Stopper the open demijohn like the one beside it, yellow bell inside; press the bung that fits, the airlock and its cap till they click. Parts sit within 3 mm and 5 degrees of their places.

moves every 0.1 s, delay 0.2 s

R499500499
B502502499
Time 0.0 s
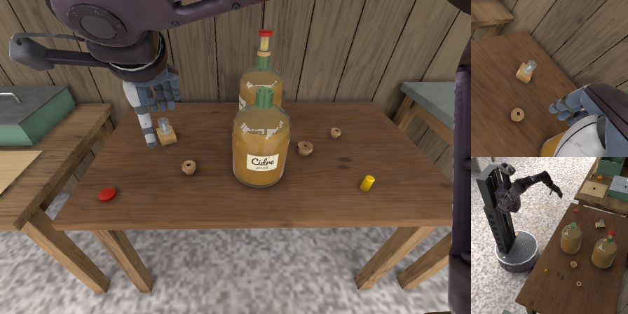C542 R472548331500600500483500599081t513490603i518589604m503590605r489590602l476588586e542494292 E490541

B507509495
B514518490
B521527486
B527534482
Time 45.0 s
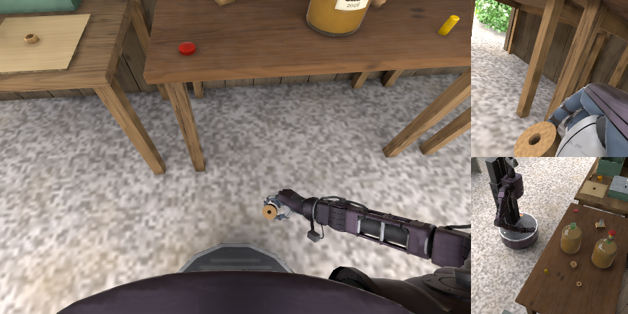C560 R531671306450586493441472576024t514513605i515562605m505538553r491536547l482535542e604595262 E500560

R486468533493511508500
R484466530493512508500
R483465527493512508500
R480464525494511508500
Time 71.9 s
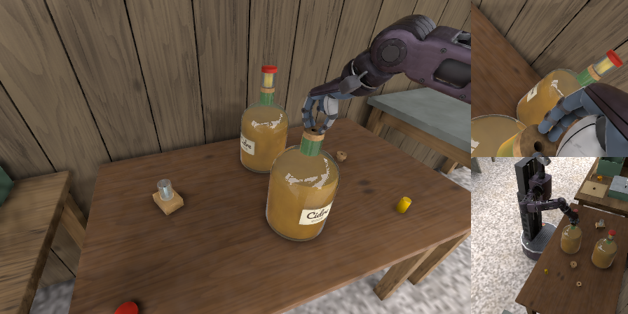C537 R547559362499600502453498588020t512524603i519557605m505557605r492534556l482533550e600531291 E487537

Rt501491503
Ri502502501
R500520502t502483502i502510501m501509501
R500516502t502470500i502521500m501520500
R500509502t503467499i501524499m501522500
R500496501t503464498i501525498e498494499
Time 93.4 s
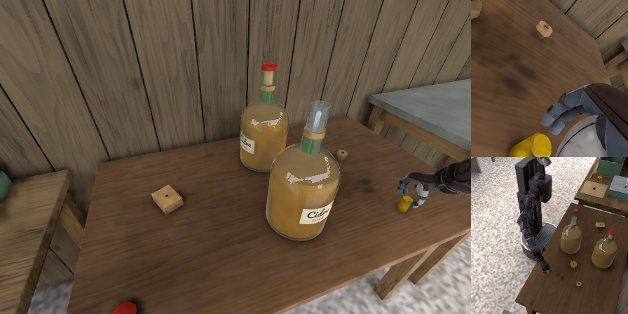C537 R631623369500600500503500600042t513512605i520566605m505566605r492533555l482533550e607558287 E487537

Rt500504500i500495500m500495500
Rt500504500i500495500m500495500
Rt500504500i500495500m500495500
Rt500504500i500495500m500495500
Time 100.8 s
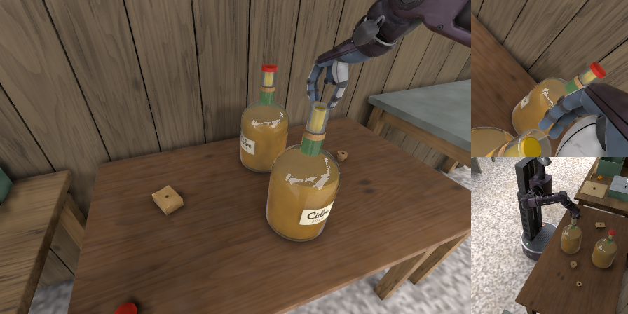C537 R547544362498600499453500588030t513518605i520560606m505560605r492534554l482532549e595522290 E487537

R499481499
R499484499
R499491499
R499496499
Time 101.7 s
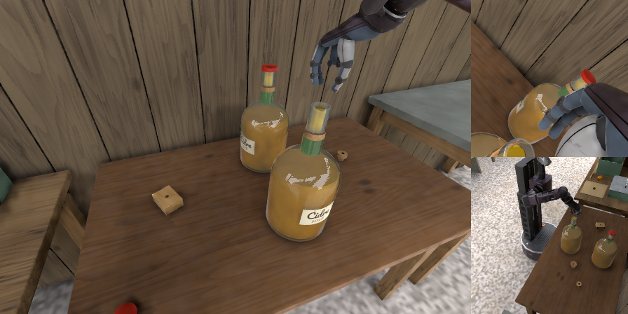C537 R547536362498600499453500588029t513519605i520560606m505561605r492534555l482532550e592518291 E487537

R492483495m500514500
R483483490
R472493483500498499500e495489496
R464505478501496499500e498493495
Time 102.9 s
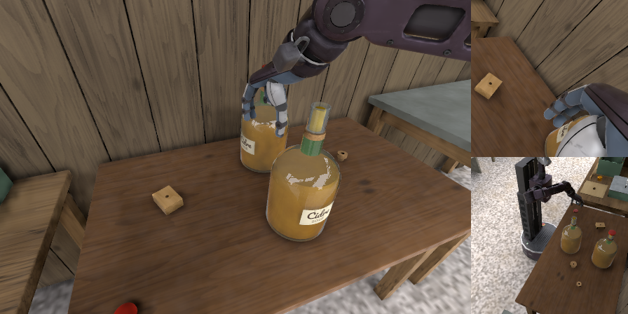C537 R514548341501600500440500580063t513501605i520577606m505577605r492534555l482532550e588513291 E487537

R460535474500496501500
R460535474500497500500
R460536474500497500500
R460536475
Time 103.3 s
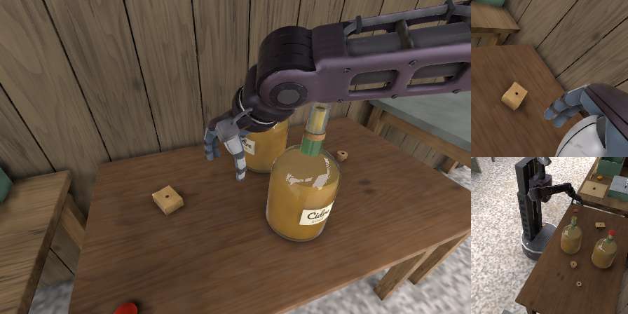C537 R499561332500600501437500577063t513501605i520577606m505577605r492534555l482532550e579509295 E487537

R461536475499498501500e454497517
R461536475
R462537475500499500500
R462538475500498500500
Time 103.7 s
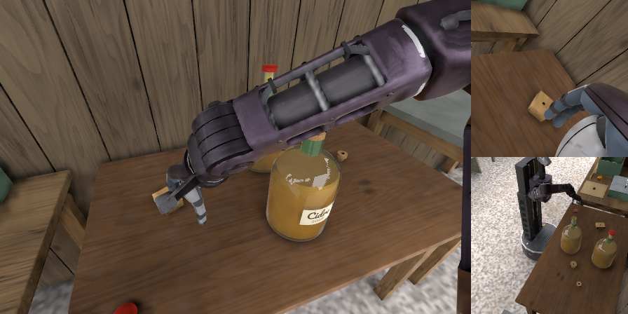C537 R481578320500600500434500575063t513501605i520577606m505577605r492534555l482532550e562506303 E487537

R462538476
R463538476e448534520
R464539477e450539517
R464541477500499501500e449539510
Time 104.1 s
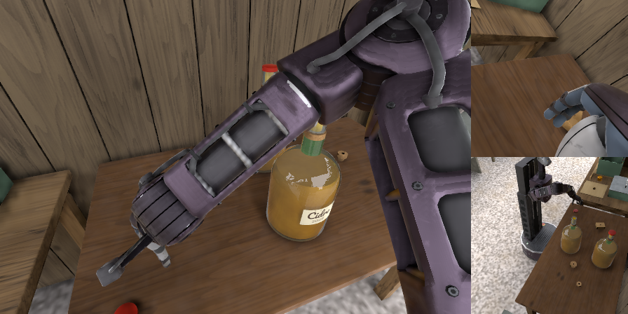C537 R466594310501600500432501574063t513501605i520577606m505577605r492534555l482532550e539512310 E487537

R466542479e454543507
R471543481e464556509
R480541487e480561511
R490537493e491558508
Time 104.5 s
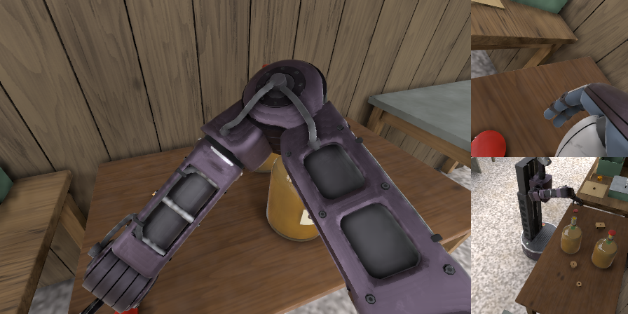C537 R451611302500600500432501573063t513501605i520577606m505577605r492534555l482532550e518528316 E487537

R497529497e498544505
R500518498e503527504
R500508499
hold
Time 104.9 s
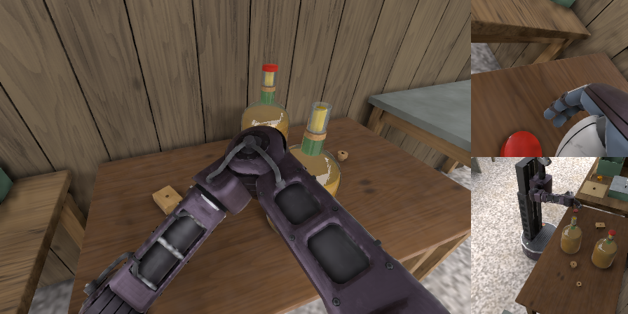C537 R447625299500600500432500573063t513501605i520577606m505577605r492534555l482532550e513551319 E487537

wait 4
R501500500
hold
hold
hold
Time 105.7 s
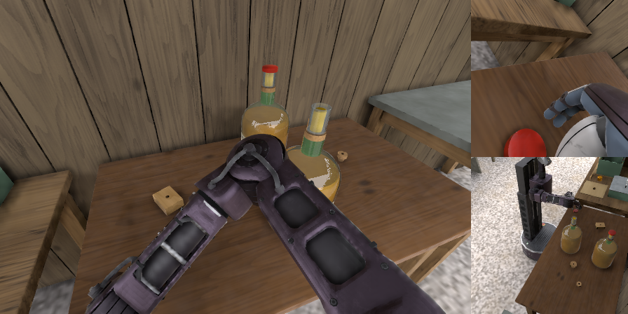C537 R447627299500600500432500573063t513501605i520577606m505577605r492534555l482532550e513555320 E487537

R500503499e502507501
R499507499
R499511500e502520500
R499512500e506527501
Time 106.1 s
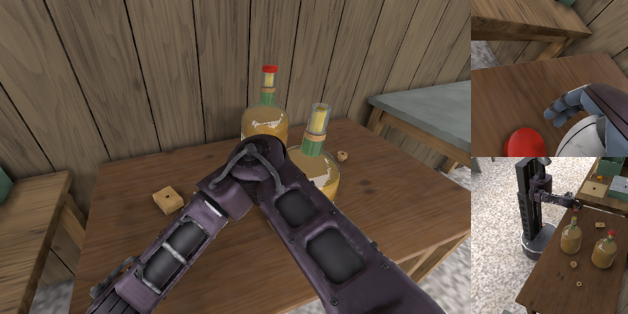C537 R448627299500600500432500573063t513501605i520577606m505577605r492534555l482532550e514555320 E487537

R499512500e505525500
R500509499e503518499
R500505499
hold
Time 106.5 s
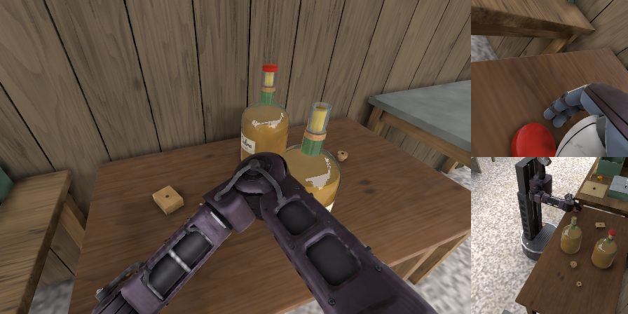C537 R447631299500600500432500573063t513501605i520577606m505577605r492534555l482532550e515564320 E487537

hold
Rt500504500i500496500m500495500
hold
Ri500496500m500495500
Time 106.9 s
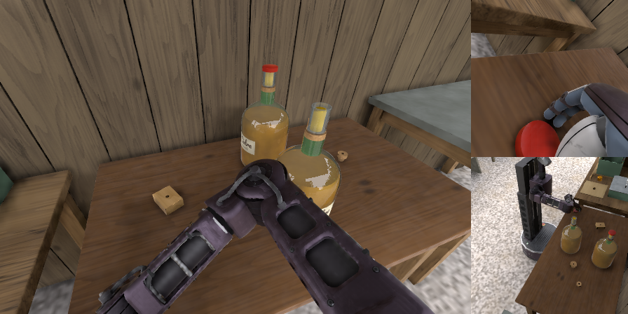C537 R447633299500600500432500573063t513501605i520577606m505577605r492534555l482532550e516567320 E487537

Rt500503500i500496500m500495500
Rt500503500i500496500m500495500
Rt500503500i500496500m500495500
Rt500503500i500495500m500495500
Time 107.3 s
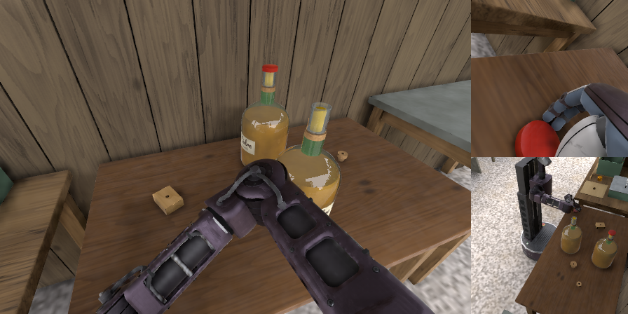C537 R447633299500600500432500573053t513505605i520572606m505571605r492534555l482532550e516566320 E487537

Rt499504500i500495500m500495500
Ri500495500m500495500
Rt500499500i500495500m500500499
Rt500502500i500499500m500499500
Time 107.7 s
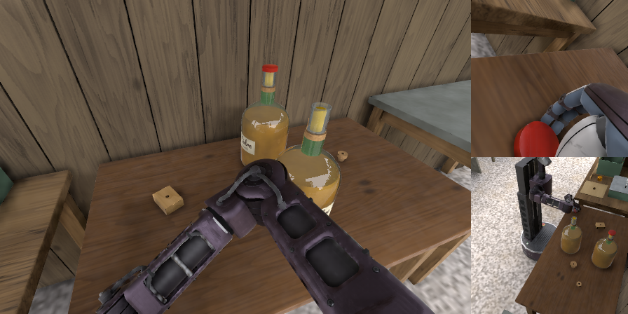C537 R447633299500600500432500573045t513509605i520566606m505565605r492534555l482532550e516566320 E487537

Rt501508499i499498499m500497499r500500499l500501499
Rt501513499i499496499m500494499r500500497l501500498
Rm500495499l501500498
Ri500493499m500493498l501500498
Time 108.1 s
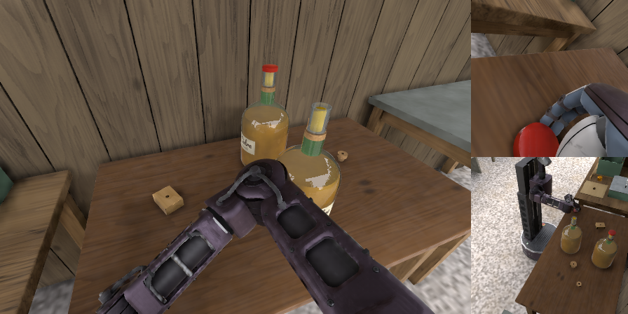C537 R447633299500600500432500573043t513508605i520565606m505564605r492534555l482533550e516566320 E487537

Rr499500498l500500498
Rt500511499r499500498l500500498
Rm500494499r500500498l500500498
R500497499
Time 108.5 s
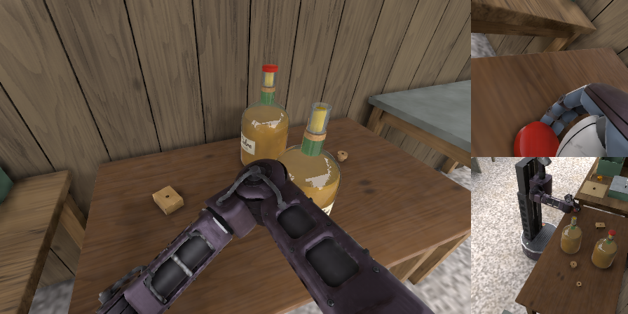C537 R447633299500600500432500573042t513509605i520564605m505563605r492534552l482533547e516566320 E487537

R500492499i499495500r500500498l500501498e497489500
R502482501e497473501
R506472504
R514463508500502500500t501512499i499494499r500501498l500501499e510453502
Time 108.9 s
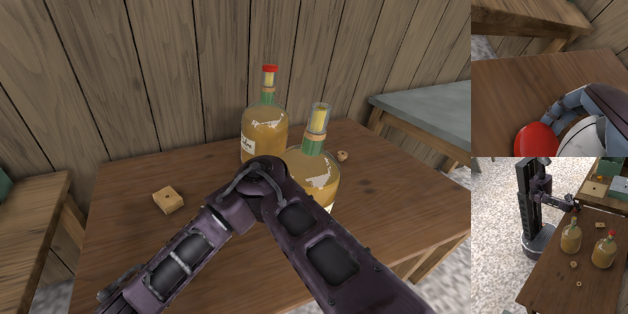C537 R448631299500600500432500573042t513509605i520564605m505563605r492534549l482533544e516565320 E487537

R523457514e523450503
R529455518500503500500e537456504
R532455520500503500500e546463503
R534457521500503499500e546458496
